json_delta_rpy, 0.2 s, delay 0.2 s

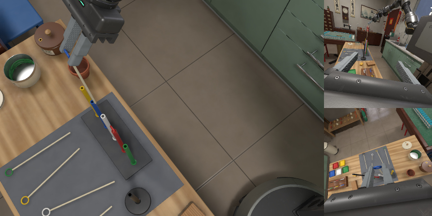R 433 -704 458, 66 5 -75, 2 -100 -6, 23. L 491 94 369, -28 -96 -7, -96 28 -2, 110. Camera 444 -370 952, -17 -30 -94, -84 53 -1

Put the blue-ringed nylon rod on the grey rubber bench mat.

{"right": {"position": {"x": -17.3, "y": 33.3, "z": 8.7}, "rotation": {"roll": 10.6, "pitch": 1.5, "yaw": -12.9}, "grip": 0.17}}
